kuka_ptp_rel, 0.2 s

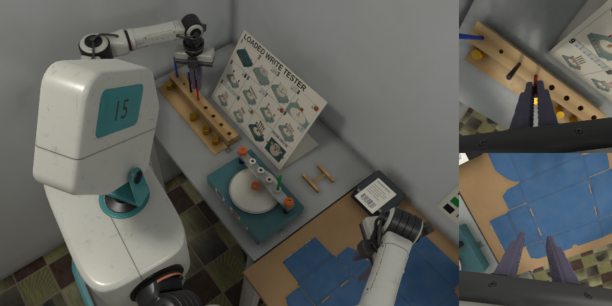R joints 123 53 -119 87 -71 89 -126, 497 -349 1040, 0 1 -100, -43 -90 -1, 40. L joints 97 66 -99 76 -86 88 -121, 495 482 941, 1 0 -100, 76 -65 1, 7. Torso joints 369. Base. Camera 41 -422 1997, 31 46 -83, 85 -53 2

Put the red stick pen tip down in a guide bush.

R: PTP_REL {A1 -0.24, A2 0.13, A3 -0.11, A4 0.24, A5 -0.17, A6 -0.36, A7 0.08}
L: PTP_REL {A1 2.13, A2 0.01, A3 -1.15, A4 0.11, A5 0.64, A6 0.96, A7 0.01}
L: GRIP(6.9)
SET_torso({t1 3.1})
